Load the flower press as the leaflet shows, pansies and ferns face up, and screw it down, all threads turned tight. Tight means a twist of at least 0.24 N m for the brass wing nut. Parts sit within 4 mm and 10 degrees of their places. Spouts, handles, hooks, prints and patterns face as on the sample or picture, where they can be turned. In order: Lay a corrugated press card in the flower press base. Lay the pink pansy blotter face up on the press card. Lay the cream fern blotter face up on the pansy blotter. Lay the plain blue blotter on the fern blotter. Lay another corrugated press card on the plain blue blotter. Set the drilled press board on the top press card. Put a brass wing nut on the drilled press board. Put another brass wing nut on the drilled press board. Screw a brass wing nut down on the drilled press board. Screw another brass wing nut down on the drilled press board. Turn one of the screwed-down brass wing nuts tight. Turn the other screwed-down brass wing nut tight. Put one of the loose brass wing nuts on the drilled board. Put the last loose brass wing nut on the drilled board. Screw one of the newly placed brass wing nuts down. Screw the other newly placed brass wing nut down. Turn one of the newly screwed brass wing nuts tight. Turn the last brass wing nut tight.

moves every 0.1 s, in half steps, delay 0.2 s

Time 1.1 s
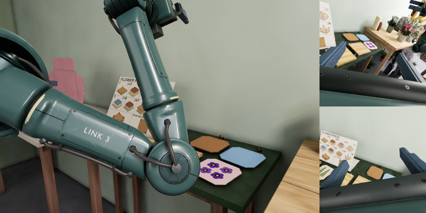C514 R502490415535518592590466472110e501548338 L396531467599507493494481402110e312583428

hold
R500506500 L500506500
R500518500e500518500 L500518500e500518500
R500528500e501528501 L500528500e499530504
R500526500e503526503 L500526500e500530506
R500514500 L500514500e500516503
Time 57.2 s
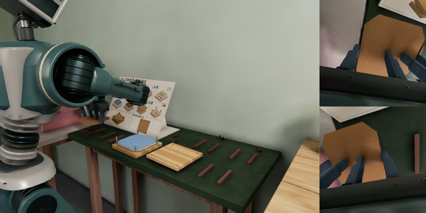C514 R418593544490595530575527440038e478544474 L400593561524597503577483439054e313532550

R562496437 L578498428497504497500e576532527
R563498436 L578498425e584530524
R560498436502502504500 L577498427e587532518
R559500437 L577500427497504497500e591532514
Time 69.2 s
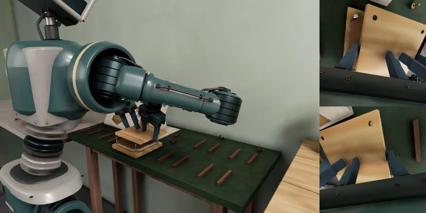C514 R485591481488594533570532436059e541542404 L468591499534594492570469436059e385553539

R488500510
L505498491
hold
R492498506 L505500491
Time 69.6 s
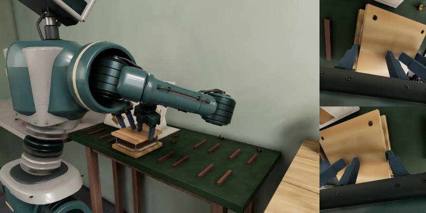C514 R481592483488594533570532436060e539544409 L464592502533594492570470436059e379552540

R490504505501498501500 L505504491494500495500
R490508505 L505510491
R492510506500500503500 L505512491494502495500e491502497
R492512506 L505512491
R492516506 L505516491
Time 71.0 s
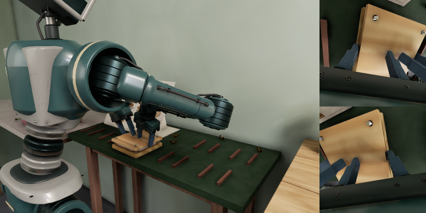C514 R481599483488594531570530435060e538547410 L464600502534593490570468436059e376554538

R500500500 L500498500
R501498499 L499498501
R503498497 L496498504
R504500496 L496500504
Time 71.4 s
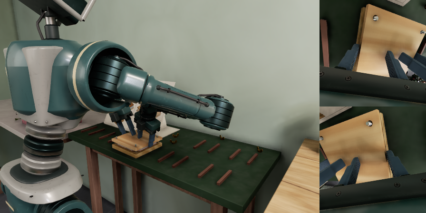C514 R481599483488594532570531436058e538547409 L464599503535593489569466436058e376554538

hold
L499500501
hold
hold
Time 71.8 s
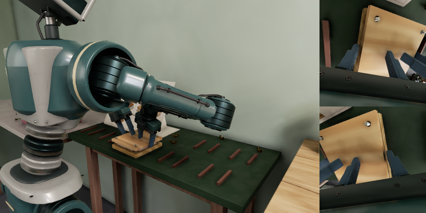C514 R481599483487594533570532436058e539547407 L463599503536593489569466436058e374554539

R500482500 L500486500
R501462499500500497500 L500470500503498500500
R507440501500502497500 L500454500
R519430506500506494500 L504442501504498501500
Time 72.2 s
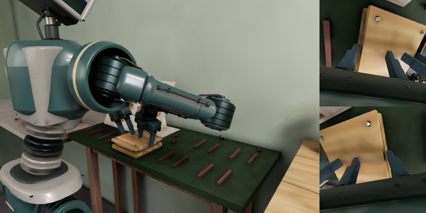C514 R481598483487594533570532436058e539546407 L463598503536593489569466436058e374554539

R553450514497510489500e511460505 L521446506510494501500
R587476524497514483500e511464497 L544458511518490501500
R604492529498516482500 L563478515523488502500
R606498531498516482500 L571494518526486502500
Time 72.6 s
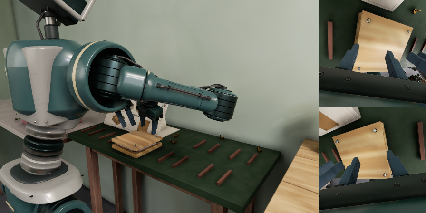C514 R487585484493594532569528433058e541539409 L465587504536593494571469437058e379550541

R607500529497516480500 L573500519527484501500
R609500530499516480500 L574500517527484498500
R606498531499516480500 L573498516527486498500
R607498529499516480500 L573498516527486498500
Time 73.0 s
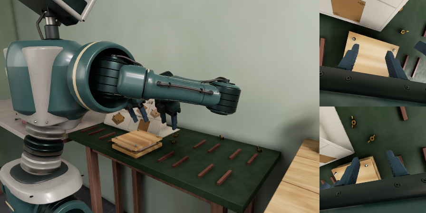C514 R511584491511595530563517424058e542535408 L480584508534593516578482440058e399548539

R607498529501516479500 L574498517527484498500
R609498530502516480500e499488516 L573498516527484498500e574478465
R607498532502516480500e498488520 L571498515525486496500e572460467
R606498531504516479500e497494524 L571500515527488495500e567450467
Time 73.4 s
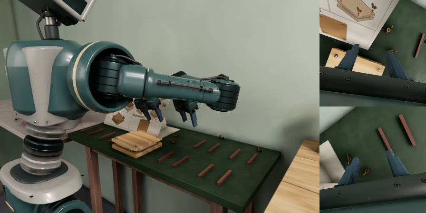C514 R534584497528592527555507417058e542533410 L496583512532586538584492446058e417546533

R603500531504514479500 L564512513524490495500e561464461
R596506527504512481500 L553526511520490497500e548490457
R571528520504510484500 L534542507514494497500e530510465
R543552513502508489500 L514552502507498498500e515514478
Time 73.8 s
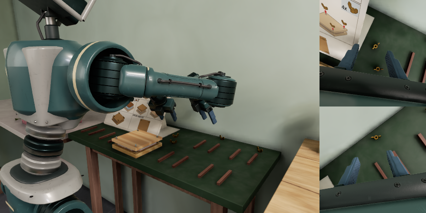C514 R558584504545586524546501411058e541532415 L511584515530576558589500454058e432537524

R517562508 L501556499501498499500e509508487
R504562504 L499554499e503512491
R500552500501500499500 L500542500500500500500e503514491
R499538499 L500528500
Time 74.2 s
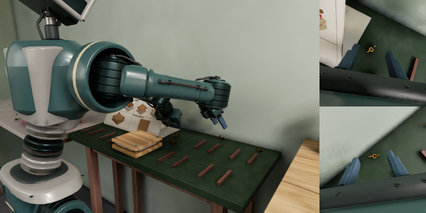C514 R569593508553582523540499409058e539536420 L516594517529571564590502457058e437539518

R497520500 L499514499
hold
hold
L500500500
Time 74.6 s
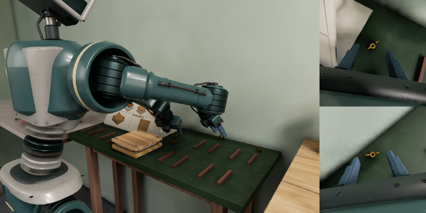C514 R569601508554581523540499409058e538540421 L516600516529571564590502457058e437541517

R500502500500500500489 L501500501500500500479
R506510503500502500500 L504508507
R510518504 L506514514
R511520505500502500500 L509516517
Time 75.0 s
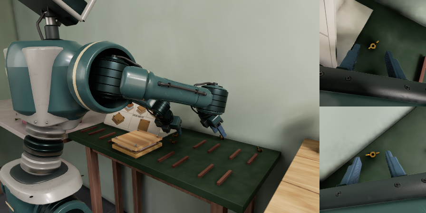C514 R569602508554581523540499408048e538540421 L516601517529571564590501457050e437541517

R513518504 L508516515
R511516505 L506514511
R509514505 L505512510
R504508501 L503506506
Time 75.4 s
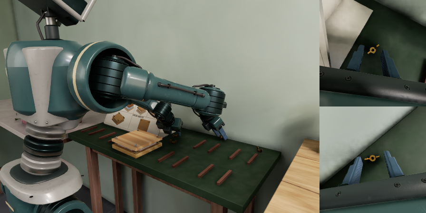C514 R572606509554581522539499408047e536542423 L518604520529571564590502457037e437543516

L501502501
hold
hold
R500500500499500499460 L500500500500500500463
R500500500499500499460
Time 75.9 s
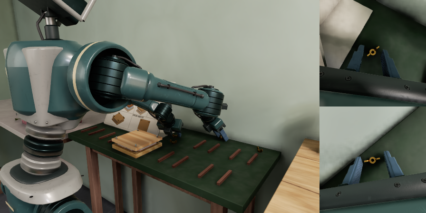C514 R572607509554581523539499408047e536542424 L518605521529571564590502457037e437543516

R500500500500500500460
R500500500500500500490
R500500500500500500490
R499500501500500500490
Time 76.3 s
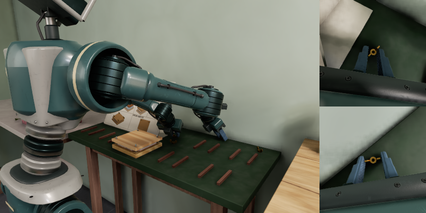C514 R572608509554581522539499408035e535542424 L518605521529571564590502457015e437543516

R500500500500500500490
R500500500
hold
hold
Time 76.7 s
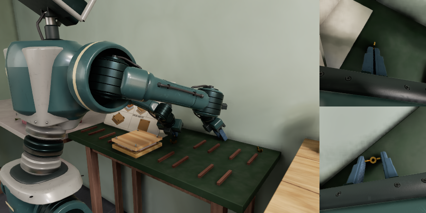C514 R572608509555581522539499408034e535542424 L518605521529571564590502457002e437543516

R500482500 L500482500500502500500
R499460501 L500460500
R500438500 L500436500500502500500
R500422500501502501500 L499422499499504501500
R491416497 L491418495497510503500
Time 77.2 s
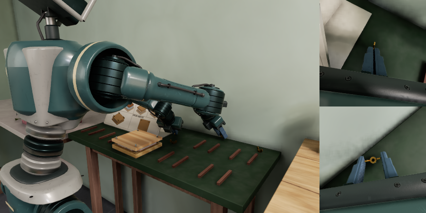C514 R572603509555581522539499408034e536541424 L518601521530571564590502456002e437541517

R477420492500502500500 L480426489497514503500
R447448480499504499500 L463454479496524504500
R420478469499506501500 L447484469493532504500
R404496465499506501500e505498486 L439500465492536506500
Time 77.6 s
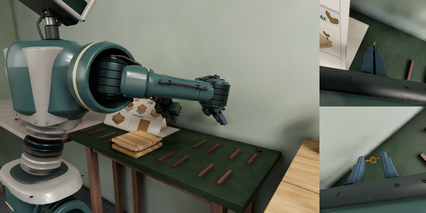C514 R570586508554581522538500408034e539534421 L516584520533572561587502451002e434532524

R401502462500508500500e501500496 L439502465495536506500
R401504462500508500500 L440502468496536504500
R398504462499508501500 L440500471496536502500
R398504462497508500500 L439500481497536500500e431484539
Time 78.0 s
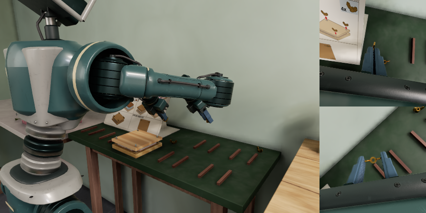C514 R551583501556581520534500406034e541533417 L504583512544577547571503430002e423530534

R400504464497508500500 L439500495499536499500
R400504464499506501500e488490536 L437500506500536497500
R397502464499506501500e487464549 L435500513500538494500
R398502465500508500500e482462557 L437500515501536493500
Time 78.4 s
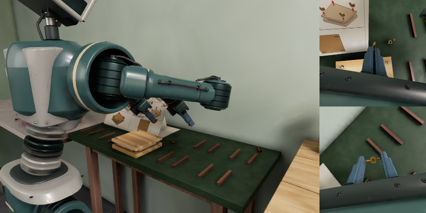C514 R529583492557581516528499404034e539536420 L490583508554578532549501413002e407527542

R397504464500508500500e475460567 L438502516501536493500
R398504462499508501500e467458573 L444510513501532493500
R398502462499508501500e453462579 L454518511503528491500
R398500462499508501500e440458584 L475526506503518494500
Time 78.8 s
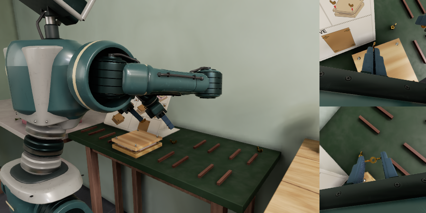C514 R510583485558580514524500403034e535528432 L477583510563575518526501403002e383525547

R400504464499508501500e431462586 L490532502
R410512468499506501500e427468575 L500520500500502500500
R423520471499506501500e430474563
R456526483e449482540
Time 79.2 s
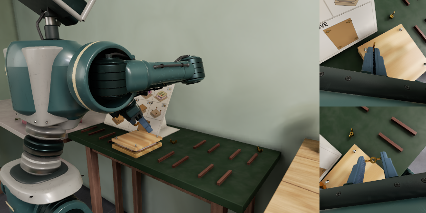C514 R485583476559580511518500402034e523519449 L469588512569572507508501400002e370526546

R486530495500502500500e475500518
R500520500e493506504
R500506500
hold
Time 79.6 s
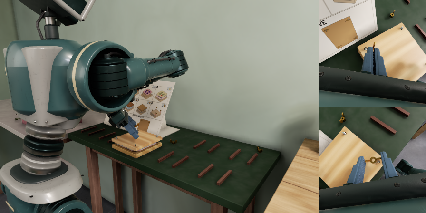C514 R475589472559580509515500401034e512516459 L469589512569572506508501400002e370527546

hold
R498506496 L505506510500500497500
R497512492 L508510518
R497514492 L508512521501500496500
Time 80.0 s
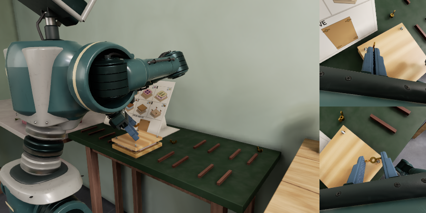C514 R475589472559580509515500401034e512516459 L469589512569572506508501400002e370527546

R498512493 L506510517500500494500
R500510494 L505510510
R500508497 L502510504
R500508500 L500508500
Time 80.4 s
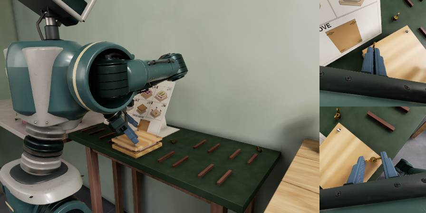C514 R474592470559580509515500401034e511518459 L471592516572570506508501400002e369529546

R500508500 L500506500
R500508500 L500506500
R500508500 L501508499
hold
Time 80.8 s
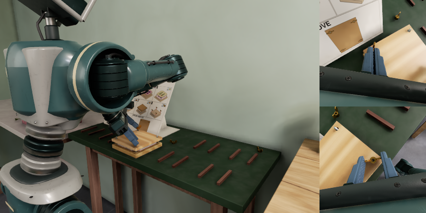C514 R474594470559580509516500401034e511519460 L471593517572570506508501400002e369530546

hold
hold
hold
R501500501497500500513 L499500501500498500540
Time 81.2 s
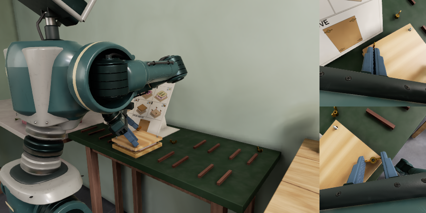C514 R474595470559580509516500401034e511520460 L471594516571570506508501400002e369531546

L499498501500498500540
R500498500500500500500 L500498500500500500536
hold
hold
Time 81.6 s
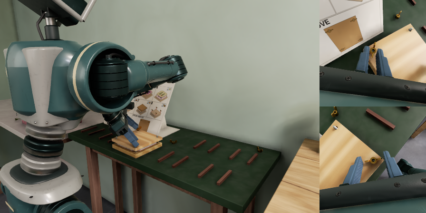C514 R474595470559580508516499401047e511520460 L471594516571570507508501400020e369531546

hold
hold
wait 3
R500500500495490511496 L500504500498500514500
R499500501491480522500 L500506500497500530500
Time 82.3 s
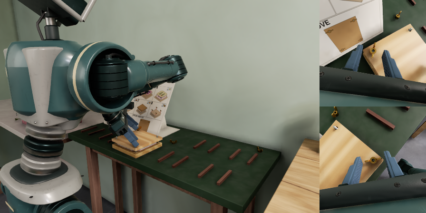C514 R474595470559580509516499401047e511520460 L471594516571570507508501400043e369531546

R499498501490474526500 L501506499498502537500e563446509
R497498500488474524500 L500508497498502537500
R497500500488474524500 L500506500498500534500
R497500500490474526500e525498477 L500506500497500535500e561460497
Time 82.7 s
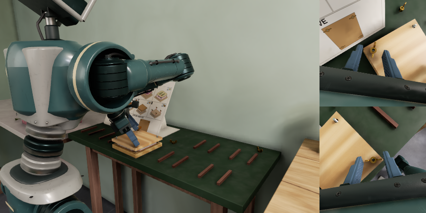C514 R474595470547588510528496404043e518517454 L471595517558581505508501400043e378523547

R499498499490476526500 L500506500497500535500
R500498500488476527500 L500506500497500535500
R499498501488474527500 L499508499497500535500
R499498501490474526500 L500506500497500535500
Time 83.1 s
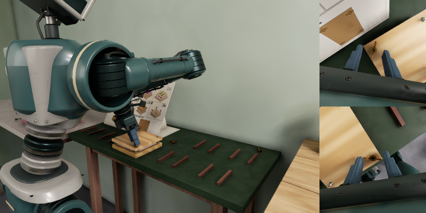C514 R473594470528596509547494412043e526515446 L471596517535594504508501400043e391515547

R499500501488474524500 L500506500497500535500
R500500500489472523500 L501506499497500533500
R499500499493460513500 L499510499498500520500
R499500499499448504500 L497514500
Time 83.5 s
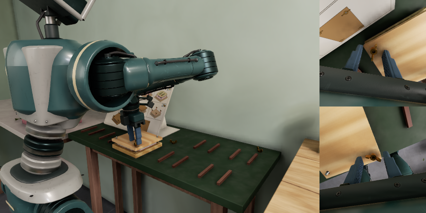C514 R473594470507600502564497423043e533515436 L471597517508600502508501400043e404513544

R499500501500442500500 L497514500
R501500501500444500500
R501500501500466500500
R500500500500488500500
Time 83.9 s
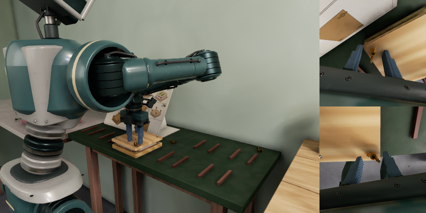C514 R473594469501600500587499451043e535515434 L471598517500600501508501400043e408514542

R500500500
hold
R497500497500498500500 L497516500
R479502478500486500500e493496510 L496524502
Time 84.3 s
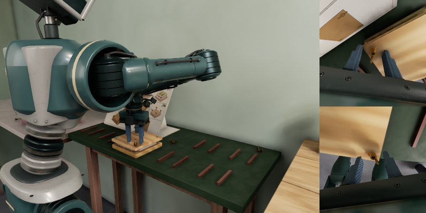C514 R473594469501600500594499466043e535515434 L471598517500600501508501400043e408514542

R459502465500472500500e485494525 L493534502e506512497
R453502480499464501500 L492538503
R456502508499464501500 L492542503
R473502540499464501500
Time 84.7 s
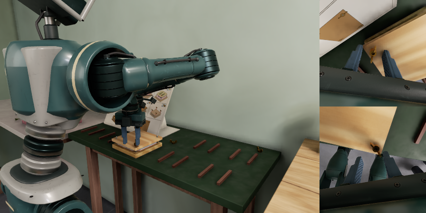C514 R468594465501600500597499476044e533514436 L471598517501600501508501400043e408513542

R496500560500464500500
R524500547500464500500
R543500524501462501500
R548502496501464501500
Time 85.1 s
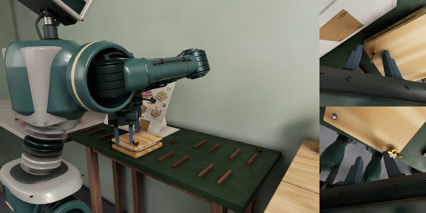C514 R462595471501600499600499504043e528515444 L471598517501600500508500400043e407513542

R543502475500464500500
R529502448500464500500
R512502435500464500500e520486464
R487500447499464499500
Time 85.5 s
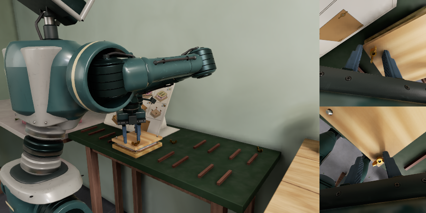C514 R470595470500600500595500532043e533513437 L471598517501600500508500400043e407513542

R464500474499464499500
R454502509497464500500
R460502539499464501500
R488502551500464503500
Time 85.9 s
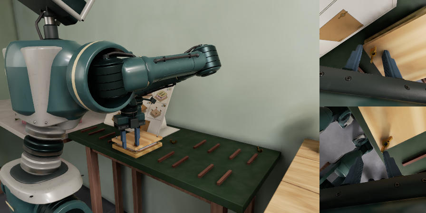C514 R468595460501600500583499556044e534512435 L471598517501600500508500400043e407513542

R518500545500464503500
R542500526500464500500
R554500507501464499500
R557502480500464500500e531484447
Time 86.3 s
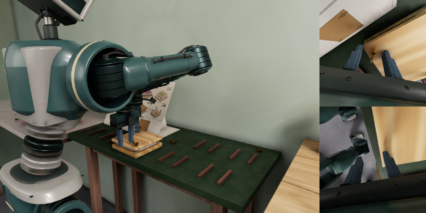C514 R465595467500600499564501577043e530512441 L471598517501600500508500400043e407513542

R554502457500464500500e536482435
R525502450500464500500e521490457
R490504455499466499500e504498493
R454504473497474500500e484502534
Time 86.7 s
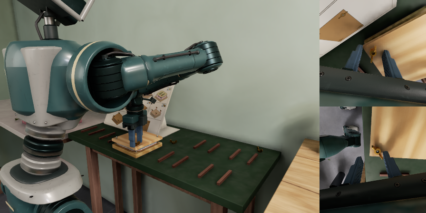C514 R476595464501600500540500592044e536509430 L471598517501600500508500400043e407513542

R439502506496486502500
R454502537497494503500
R485502551
R520502546
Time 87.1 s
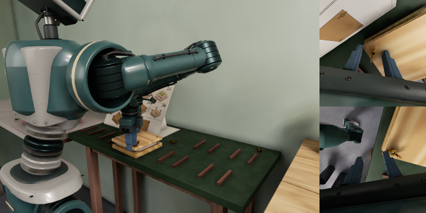C514 R469595459501600500522500597043e533509435 L471598517501600501507501400043e407513542

R542502531
R557502501
R559502473501500499500
R528502455
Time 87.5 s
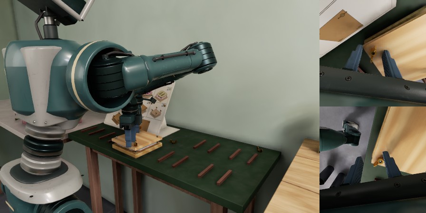C514 R470595467500600499521501598043e533510437 L471598517501600501508501400043e408513542

R487502455e500496494
R452502475
R436502503
R452502534
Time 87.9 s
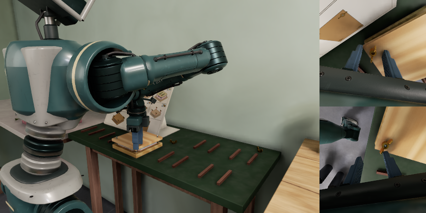C514 R476595459501600501521499598044e537509428 L471598517501600501508501400043e408513542

R482502552
R519502548
R541502535
R548502510
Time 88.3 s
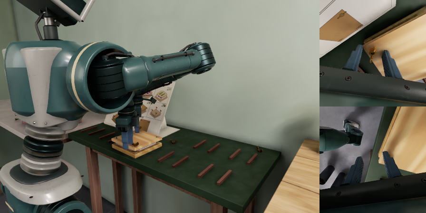C514 R467595463501600499521500598043e531510439 L471598517501600501507501400043e408513542

R544502492 L492540503
R513508501 L494522503
R481514520 L497502500
R479518519 L499486499
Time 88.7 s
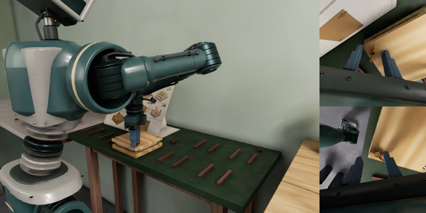C514 R475595466500600500521500598043e535510432 L471598517501600501508501400043e408513542

R493518504 L501476496
R500514497 L503482494
hold
hold
